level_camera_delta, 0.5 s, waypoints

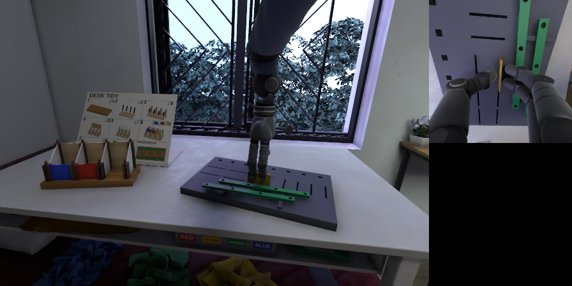R 145 301 640, 0 100 -3, -39 -2 -92, 14, tips 0 -19 176, 15 18 178, -15 17 178. Base. Camera 367, 0 31 95, 100 -1 0

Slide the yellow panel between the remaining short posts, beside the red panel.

R499507500500500500499t500502500i500497500m500498500 B500500500
